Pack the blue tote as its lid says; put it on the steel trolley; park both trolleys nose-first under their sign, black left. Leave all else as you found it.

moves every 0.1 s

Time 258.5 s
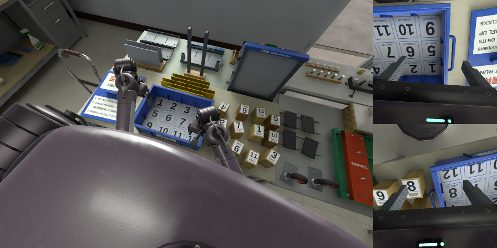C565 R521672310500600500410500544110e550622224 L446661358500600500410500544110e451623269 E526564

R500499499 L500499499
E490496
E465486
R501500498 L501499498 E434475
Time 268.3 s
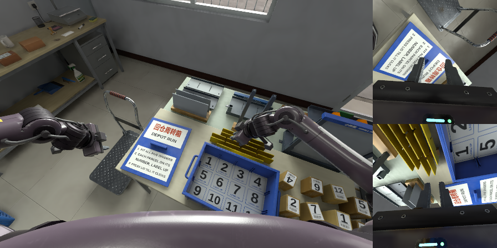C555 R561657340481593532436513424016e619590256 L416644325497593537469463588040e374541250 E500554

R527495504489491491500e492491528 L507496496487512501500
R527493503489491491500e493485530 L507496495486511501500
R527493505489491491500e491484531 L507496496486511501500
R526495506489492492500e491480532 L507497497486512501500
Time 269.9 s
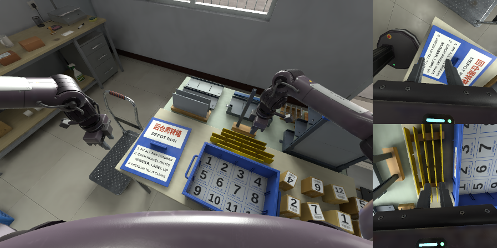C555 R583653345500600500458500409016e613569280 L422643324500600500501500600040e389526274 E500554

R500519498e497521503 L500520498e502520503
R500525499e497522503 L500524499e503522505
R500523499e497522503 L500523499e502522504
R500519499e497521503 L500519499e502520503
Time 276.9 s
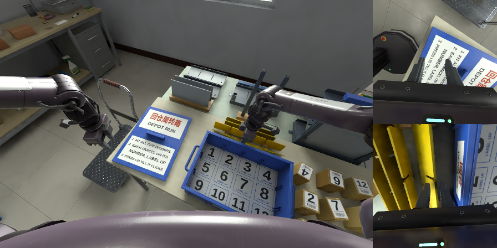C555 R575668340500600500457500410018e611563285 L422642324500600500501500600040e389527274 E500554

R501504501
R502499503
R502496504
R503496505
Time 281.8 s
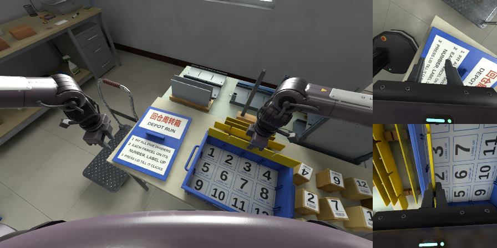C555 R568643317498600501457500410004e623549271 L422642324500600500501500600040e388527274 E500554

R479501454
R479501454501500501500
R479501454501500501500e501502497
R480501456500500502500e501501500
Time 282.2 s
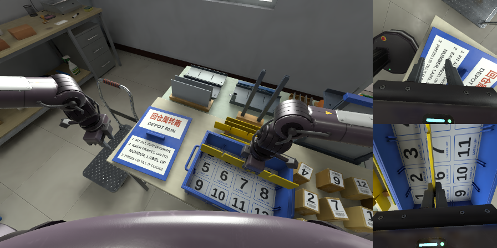C555 R559644296496600503457501410004e625551267 L422642324500600500501500600040e389527274 E500554

R484501464
R489501474
R494500486
R498499495
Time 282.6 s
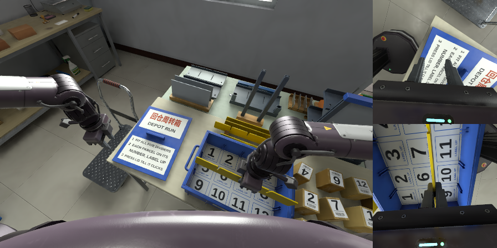C555 R553644285495600502457500410004e625552268 L422642324500600500501500600040e389527275 E500554

hold
hold
R500509500
R501517499501499500500
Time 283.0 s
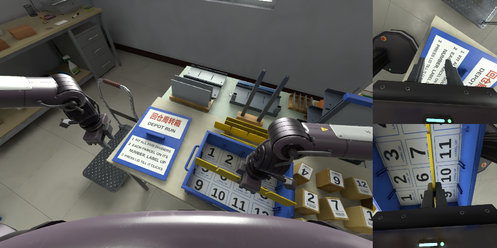C555 R553647285495600502457500410004e625553269 L422642324500600500501500600040e389527275 E500554

R503516498
R504511498500500500500
R502511498499500498500
R500513499498500495500
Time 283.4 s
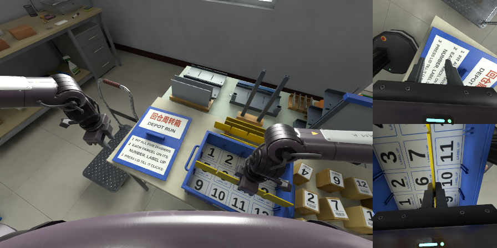C555 R554653285497600502458500409004e624556270 L422642324500600500501500600040e389527275 E500554

R500515499498500496500
R499516500
R500510499
R501503498
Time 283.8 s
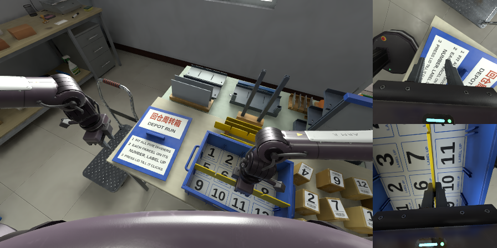C555 R554658285500600500458500409004e621558274 L422642324500600500501500600040e389527274 E500554

hold
hold
R499502500500501499500
R499506500e495500508
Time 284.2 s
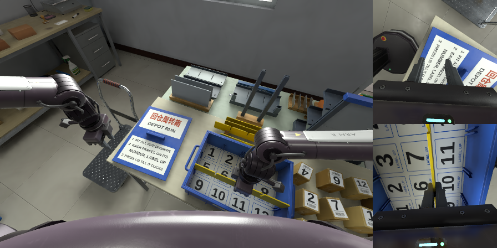C555 R553659285500600500457500410004e620559275 L422642324500600500501500600040e389527274 E500554

R500510499
R500515499
R500524498
R501530499
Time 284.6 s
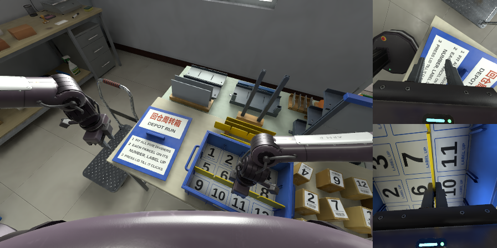C555 R553668285501600500457500410004e618562277 L422642324500600500501500600040e389527274 E500554

R501526499500500500500
R501518499
R500512499
R500508499
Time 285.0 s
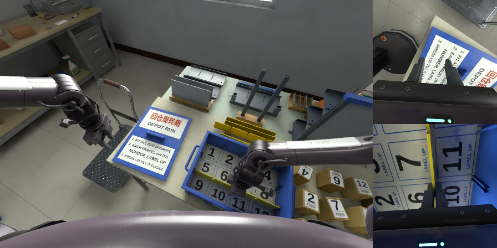C555 R554676285501600500457500410004e617566278 L422642324500600500501500600040e389527274 E500554

hold
hold
hold
R500503499500500500512
hold
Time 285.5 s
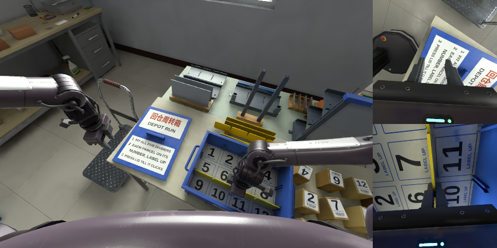C555 R554676285501600501457501410004e617567278 L422642324500600500501500600040e389527275 E500554

hold
hold
R501497499
R501486499e503491500
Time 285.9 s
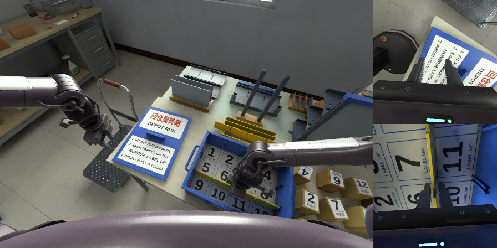C555 R554676285501600500457501410016e616567278 L422642324500600500501500600040e389527274 E500554

R500473499e504486499
R500460499e507481496
R501452502e509476495
R507454514
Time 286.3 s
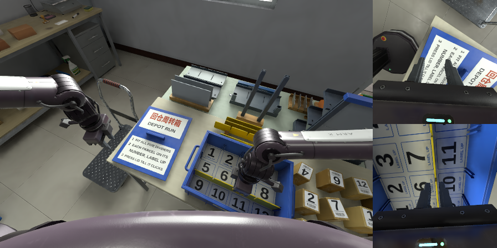C555 R554658286500600501457501410016e620558276 L422642324500600500501500600040e389527274 E500554

R513463527
R518480538
R522494545
R524501548
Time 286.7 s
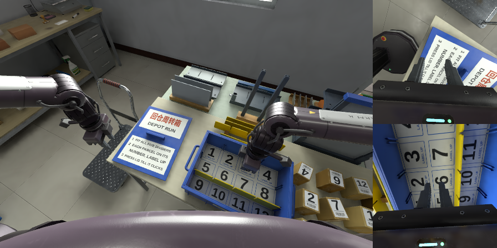C555 R562650304501600500457500410016e622553273 L422642324500600500501500600040e389527274 E500554

R523502549e495496509
R523502548500499500500e491495513
R523501548
R522501548
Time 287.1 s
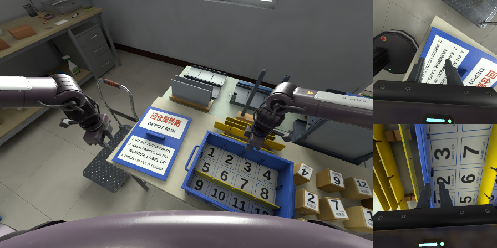C555 R573651326500600500458500409016e620551276 L422642324500600500501500600040e389527274 E500554

R522501547
R523501547
R522501546
R518501539e479500522
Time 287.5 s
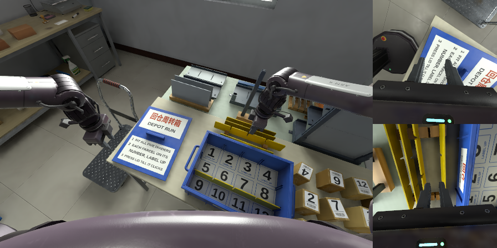C555 R582652346500600500458500409016e613552284 L422642324500600500501500600040e388527274 E500554

R514500528
R508499514
hold
hold
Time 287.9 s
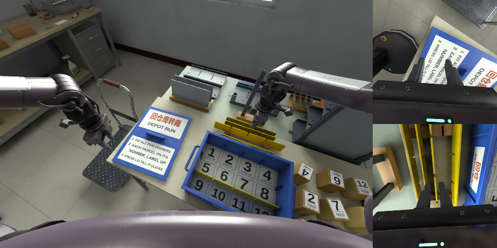C555 R585652352500600500458500409016e609552288 L422642323500600500501500600040e388527274 E500554

hold
R500508499
R500519500
R500529500500501500500
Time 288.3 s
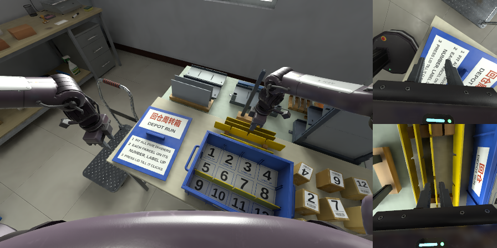C555 R585658353501600500458500409016e608554289 L422642324500600500501500600040e389527274 E500554

R501533499
R501531499
R501526499
R500522499
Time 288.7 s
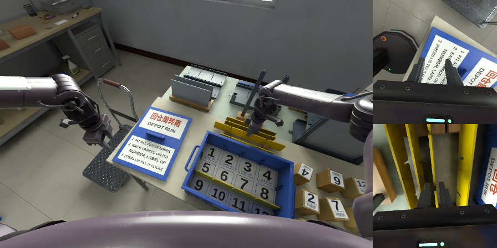C555 R586672352501600500457500410016e604561291 L422642324500600500501500600040e388527274 E500554

R500517498
R499509499
hold
R501499499
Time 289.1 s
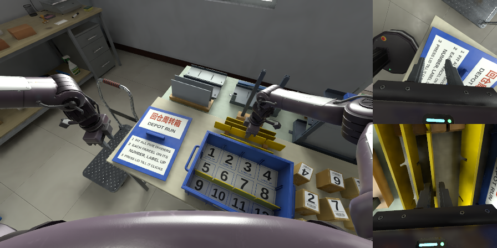C555 R585676352501600500457500410016e602564292 L422642324500600500501500600040e389527274 E500554

R501499499500500500484
hold
hold
hold
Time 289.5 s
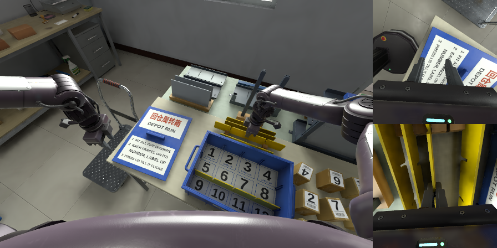C555 R586676353501600500457500410004e602565292 L422642324500600500501500600040e389527274 E500554

hold
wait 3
R500488498
R500476498e505486498
R500464499e506479498
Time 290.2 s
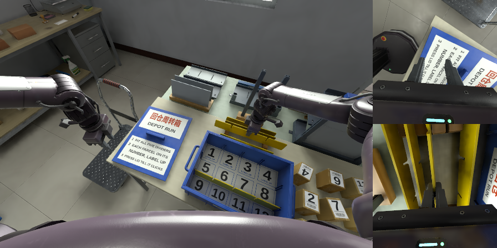C555 R586670352501600500457500410004e604561291 L422642323500600500501500600040e388527274 E500554

R499456498
R499450497
R498450494
R491460480500500501500
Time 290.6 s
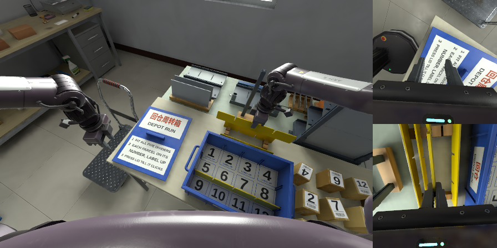C555 R585650351501600500457501410004e610551287 L422642324500600500501500600040e389527274 E500554

R484473465500500502500
R481487456e518494480
R478497452501500502500e517498479
R477502451
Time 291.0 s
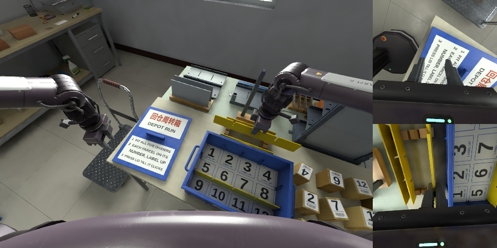C555 R577643334498600502457501410004e619548277 L422642324500600500501500600040e388527274 E500554

R477503451500500502500
R477502451500500502500
R478502452500500502500
R482501460
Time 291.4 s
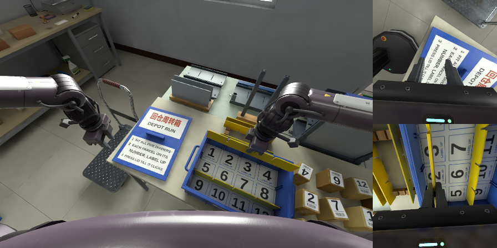C555 R566644313496600502457500410004e624550269 L422642324500600500501500600040e389527274 E500554

R486501471500500501500
R492500485
R498500495
hold
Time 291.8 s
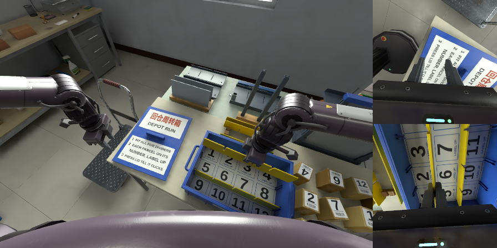C555 R563644305495600503457500410004e625551267 L422642324500600500501500600040e389527275 E500554

hold
hold
hold
R501508498e498500502
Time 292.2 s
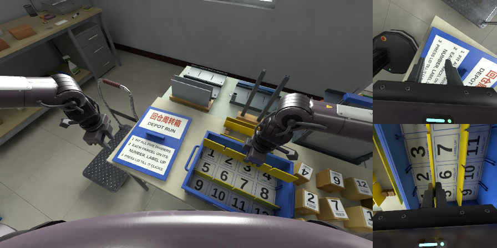C555 R563645305495600502457500410004e625551267 L422642324500600500501500600040e389527274 E500554

R502516499e498503504
R503515498e499505502
R504511497e501503500
R502511498499500498500e494503509
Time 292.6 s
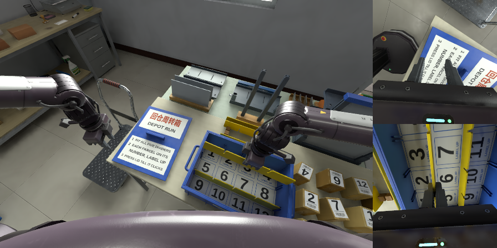C555 R564651305495600502457500410004e625553267 L422642324500600500501500600040e389527274 E500554

R500513499498500495500e488503520
R499516499
R499516500500500498500
R500510499
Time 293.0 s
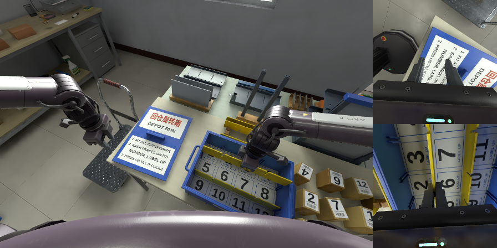C555 R563658305500600500457500410004e622555273 L422642324500600500501500600040e389527274 E500554

hold
hold
hold
R499502500
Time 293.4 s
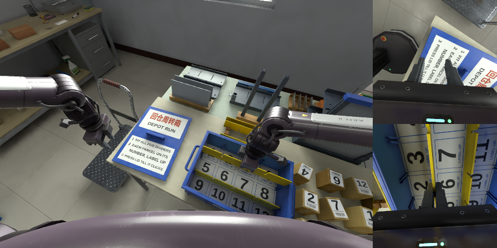C555 R564658305500600501457501410004e622555274 L422642324500600500501500600040e389527274 E500554

R499506500499500501500
R500511499
R500515499
R500523499
